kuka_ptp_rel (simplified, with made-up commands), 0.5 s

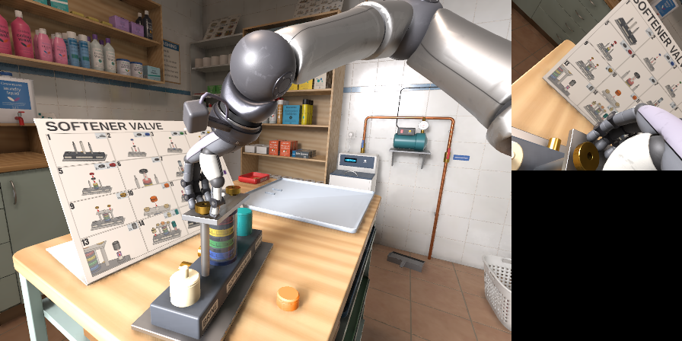R joints 139 33 54 121 -97 -68 98, 467 -57 151, 0 0 -100, 97 -24 0, 35, tips 13 16 105, 18 63 105, 3 63 105, -11 63 102. Torso joints 725. Base. Camera 232 201 271, 50 -85 -19, -86 -51 3

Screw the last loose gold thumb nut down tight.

PTP_REL {A1 -11.70, A2 14.35, A3 8.27, A4 -8.03, A5 26.26, A6 15.44, A7 -81.18}
